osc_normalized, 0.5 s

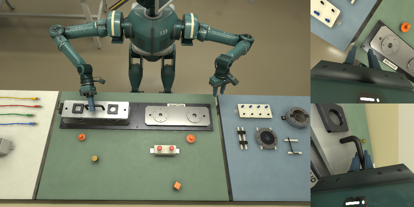R 521 -308 152, 86 20 -46, 47 0 88, 13. L 408 375 158, 31 13 -94, 38 -92 0, 34. Base. Camera 928 2 1099, -43 2 -90, -1 100 3

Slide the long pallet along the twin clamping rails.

[-0.004, 0.656, 0.068, -0.005, 0.003, 0.003, 0.99, -0.001, 0.003, 0.000, 0.000, 0.000, 0.000, 0.38, 0.000, 0.000, 0.000]
